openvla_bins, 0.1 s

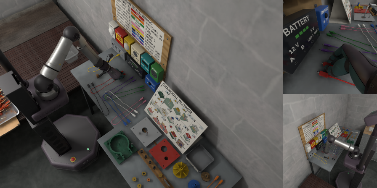R -146 -154 1955, 48 7 87, 60 69 -39, 0, tips 16 36 124, 16 56 126, 6 44 66, -10 41 58, -21 40 53. Base. Camera 1634, 1 -50 -87

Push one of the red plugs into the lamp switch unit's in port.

126 120 119 128 128 128 0 128 126 129 128 130 129 128 128 127 128 128 128 128 129 127 128 128 128
